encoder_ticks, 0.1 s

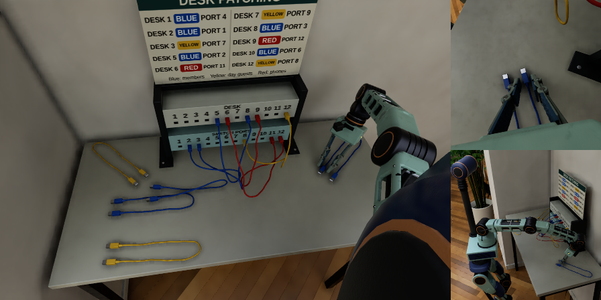R joints 23 77 14 36 -2 90 -152, 602 -133 24, -31 30 -90, 70 72 0, 27. Torso joints 402. Base. Camera -2 252 820, 64 -1 -77, 1 -100 2
2304,2930,2205,2462,2026,3067,317,27,402,0,0,2048

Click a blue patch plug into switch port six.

2306,2925,2205,2473,2026,3055,315,17,402,0,0,2048
